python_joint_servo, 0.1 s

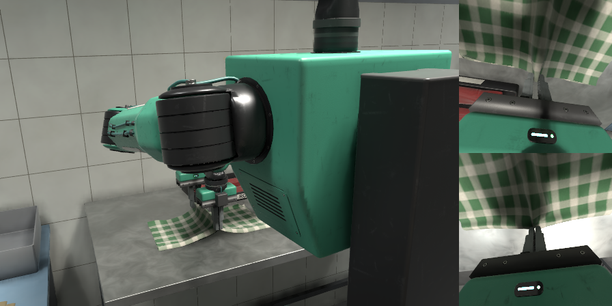R joints 68 18 -92 98 68 -85 84, 503 1 48, -1 0 -100, -6 -100 1, 2. L joints 81 4 -106 56 92 -71 -131, 693 -11 48, 0 0 -100, 7 100 0, 11. Torso joints 749. Base. Camera -440 480 567, 84 -47 -27, -49 -87 -3
right.servo_j([1.178, 0.321, -1.601, 1.708, 1.186, -1.478, 1.472])
right.gripper.move(0.002)
left.servo_j([1.406, 0.067, -1.853, 0.973, 1.599, -1.232, -2.290])
left.gripper.move(0.011)
torso.move(0.749)
base.move(0.000, 0.000, 0.000)

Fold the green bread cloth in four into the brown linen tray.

right.servo_j([1.175, 0.320, -1.603, 1.703, 1.183, -1.475, 1.470])
right.gripper.move(0.004)
left.servo_j([1.402, 0.064, -1.853, 0.968, 1.597, -1.230, -2.291])
left.gripper.move(0.008)
